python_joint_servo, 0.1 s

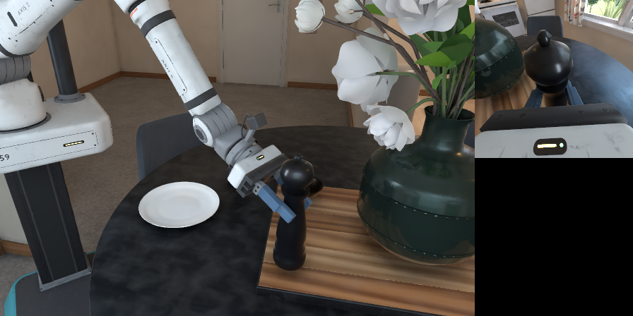R joints -38 53 96 34 -34 -19, 697 402 937, 85 25 -47, 29 -96 0, 42. Torso joints 559. Camera 1078 50 1295, -76 46 -46, 52 86 0
arm.servo_j([-0.656, 0.925, 1.675, 0.592, -0.599, -0.327])
arm.gripper.move(0.042)
torso.move(0.559)

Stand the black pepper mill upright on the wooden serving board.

arm.servo_j([-0.659, 0.955, 1.634, 0.576, -0.594, -0.323])
arm.gripper.move(0.032)
